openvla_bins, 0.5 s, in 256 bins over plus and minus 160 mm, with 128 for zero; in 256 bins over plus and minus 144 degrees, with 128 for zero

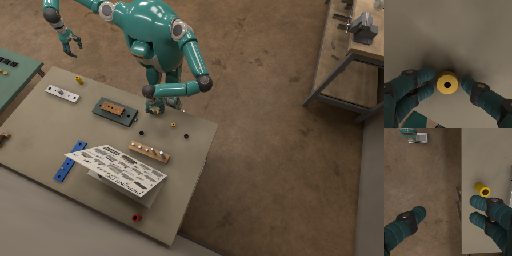R -715 -479 1228, 2 41 91, -38 85 -37, 53, tips 0 -36 145, 12 34 146, -12 34 146. L -228 -102 1267, 1 40 92, -98 20 -7, 33, tips 0 25 146, 12 -25 146, -12 -25 146. Base. Camera 1983, -2 -40 -92

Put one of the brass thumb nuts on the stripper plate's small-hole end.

128 128 128 128 128 128 108 128 128 128 128 128 128 128 128 128 128 128 128 128 128 128 30 128 123 128 128 133 128 128 133 128 128 128 128
